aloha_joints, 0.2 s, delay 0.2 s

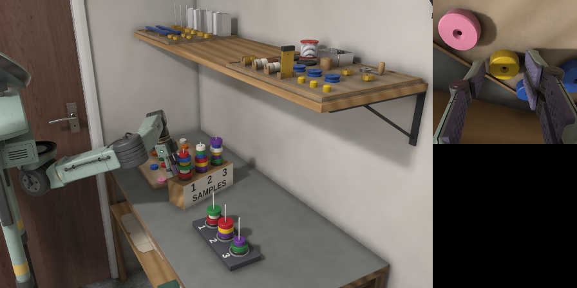R joints 44 109 -89 107 -87 91 -69, 735 46 35, 19 -21 -96, 74 68 0, 46. Torso joints 575. Base. Camera 206 -1404 822, 41 82 -39, 89 -45 -2
[0.760, 1.900, -1.557, 1.875, -1.515, 1.590, -1.201, 0.39, 0.575, 0.000, 0.000, 0.000]

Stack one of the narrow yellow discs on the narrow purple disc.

[0.760, 1.899, -1.559, 1.876, -1.516, 1.589, -1.200, 0.00, 0.575, 0.000, 0.000, 0.000]
